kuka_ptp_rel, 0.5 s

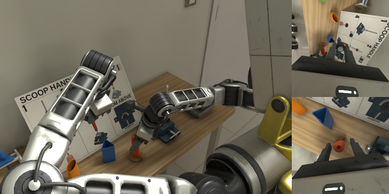R joints 70 0 -78 91 -127 84 42, 428 140 79, 30 29 -91, 69 -72 0, 60. L joints 138 64 -113 116 -83 88 147, 428 292 282, 38 7 -92, 91 12 39, 26. Torso joints 380. Base. Camera -121 462 769, 66 -44 -61, -55 -83 0

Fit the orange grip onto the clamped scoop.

R: PTP_REL {A1 -0.79, A2 -0.62, A3 -0.88, A4 -1.96, A5 -0.81, A6 -1.62, A7 -0.66}
L: GRIP(15.0)
